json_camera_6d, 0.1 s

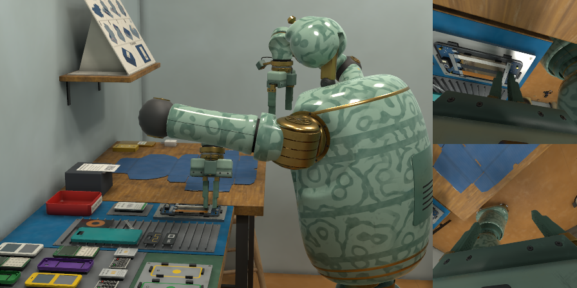R 202 -111 1873, -1 97 23, 52 -19 83, 110. L -16 162 1598, -4 99 -12, 100 3 -9, 13. Base. Camera 548, 1 -97 -23
{"right": {"position": [0.202, -0.111, 1.873], "rotation": [-0.854, -0.123, 0.506, 0.521, -0.190, 0.832], "gripper": 0.110}, "left": {"position": [-0.016, 0.162, 1.598], "rotation": [0.083, 0.119, 0.989, 0.996, 0.028, -0.087], "gripper": 0.013}, "base": [0.000, 0.000, 0.000]}

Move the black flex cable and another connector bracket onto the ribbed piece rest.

{"right": {"position": [0.202, -0.111, 1.873], "rotation": [-0.854, -0.124, 0.506, 0.520, -0.190, 0.832], "gripper": 0.110}, "left": {"position": [-0.016, 0.162, 1.598], "rotation": [0.083, 0.119, 0.989, 0.996, 0.028, -0.086], "gripper": 0.000}, "base": [0.000, 0.000, 0.000]}
